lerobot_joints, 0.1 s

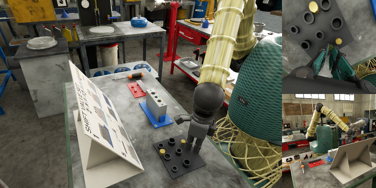R joints 150 -11 41 105 -17 -46 94, 584 186 32, 0 0 -100, -67 -74 0, 13. Torso joints 480. Camera 876 511 554, -21 -78 -59, -97 26 1
{"j1.pos": 149.8, "j2.pos": -10.8, "j3.pos": 40.7, "j4.pos": 105.3, "j5.pos": -16.5, "j6.pos": -46.1, "j7.pos": 94.5, "grip.pos": 12, "t1.pos": 480.2}

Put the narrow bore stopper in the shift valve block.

{"j1.pos": 151.2, "j2.pos": -8.5, "j3.pos": 40.6, "j4.pos": 105.7, "j5.pos": -16.8, "j6.pos": -48.0, "j7.pos": 92.5, "grip.pos": 9, "t1.pos": 480.2}
